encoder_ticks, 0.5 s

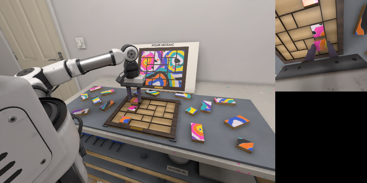R joints -62 97 81 113 80 96 128, 686 38 62, -1 0 -100, -1 100 0, 37. Torso joints 572. Base. Camera 194 -193 389, 81 35 -47, 35 -93 -9
1345,3151,2964,3328,2953,3142,3499,37,572,0,0,2048

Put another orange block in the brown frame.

1345,3145,2972,3334,2963,3135,3499,28,572,0,0,2048
